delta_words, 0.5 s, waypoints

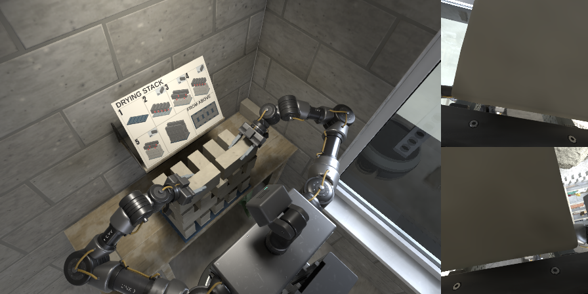R 123 973 632, -62 54 -57, 68 0 -74, 60. L -37 973 487, 62 54 57, -67 0 74, 60. Base. Camera 2068, 5 83 56, 100 -5 0

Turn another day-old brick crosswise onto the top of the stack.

R down 4 near 1 tipaway 0 open 22 L right 1 down 3 near 2 tipaway 0 open 22 B500500500
